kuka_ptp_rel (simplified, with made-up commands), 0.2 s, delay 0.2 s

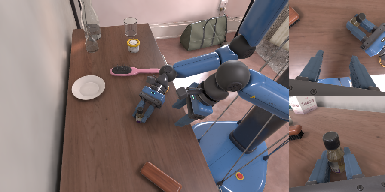R joints 21 -3 81 73 -44 95, 574 -248 829, 86 37 -34, 40 -92 0, 30. L joints -39 17 98 3 -91 -170, 492 -131 935, 30 -30 -91, -51 -86 11, 56. Torso joints 705. Camera 780 81 1440, -36 -52 -78, -84 54 3

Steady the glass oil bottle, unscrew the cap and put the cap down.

R: PTP_REL {A1 -1.31, A2 -4.87, A3 4.79, A4 -0.17, A5 1.23, A6 0.58}
R: GRIP(0.0)
L: PTP_REL {A1 -1.41, A2 3.67, A3 -5.22, A4 -0.73, A5 -2.20, A6 1.28}
